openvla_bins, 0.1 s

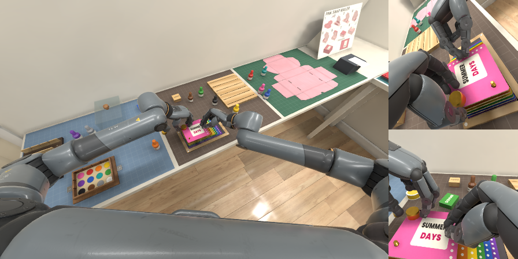R 44 -21 682, -62 49 61, -25 -86 44, 0, tips 16 41 123, 24 52 124, 6 49 123, -13 41 61. L -50 -16 681, 3 55 83, -81 50 -30, 33, tips 17 -22 124, 26 -71 124, 6 -72 124, -13 -40 67. Base. Head 4 56. Camera 639, 0 -56 -83

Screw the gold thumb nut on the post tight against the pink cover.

128 128 128 128 128 128 0 128 128 128 128 128 128 128 128 128 128 128 128 128 129 129 128 118 113 88 128 127 128 128 128 128 128 129 128 128 128 128 128 128 128 128 128
